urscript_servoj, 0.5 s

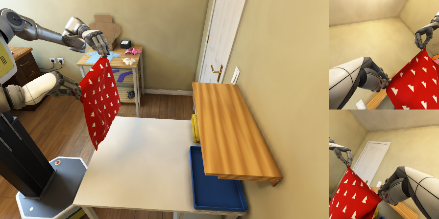R joints 25 75 -32 138 26 -24 61, 560 -173 1339, 41 54 -73, 63 41 66, 0, tips 18 47 133, 26 54 136, 6 52 136, -11 47 129. L joints 27 53 -26 144 24 -53 42, 564 135 1339, 54 -40 -74, -59 45 -67, 0, tips 19 -55 133, 28 -63 138, 7 -53 137, -11 -52 131. Torso joints 940. Base. Camera 871 -654 1697, 0 76 -65, 100 4 4
servoj([0.4446, 1.3084, -0.5531, 2.4165, 0.4601, -0.4171, 1.0724]) # right
rq_move(255) # right
set_thumb([0.018, 0.047, 0.133]) # right
set_index([0.026, 0.054, 0.136]) # right
set_middle([0.006, 0.052, 0.136]) # right
set_ring([-0.011, 0.047, 0.129]) # right
servoj([0.4630, 0.9176, -0.4514, 2.5150, 0.4270, -0.9223, 0.7374]) # left
rq_move(255) # left
set_thumb([0.019, -0.055, 0.133]) # left
set_index([0.028, -0.063, 0.138]) # left
set_middle([0.007, -0.053, 0.137]) # left
set_ring([-0.011, -0.052, 0.131]) # left
set_torso([0.940])
set_base([0.000, 0.000, 0.0000])

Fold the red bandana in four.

servoj([0.4474, 1.3135, -0.5565, 2.4116, 0.4652, -0.4106, 1.0679]) # right
set_thumb([0.023, 0.083, 0.113]) # right
set_index([0.018, 0.029, 0.123]) # right
set_middle([0.005, 0.038, 0.128]) # right
servoj([0.4625, 0.9218, -0.4512, 2.5122, 0.4340, -0.9146, 0.7318]) # left
set_thumb([0.023, -0.088, 0.112]) # left
set_index([0.019, -0.032, 0.124]) # left
set_middle([0.005, -0.039, 0.128]) # left
set_base([-0.077, 0.000, 0.0000])
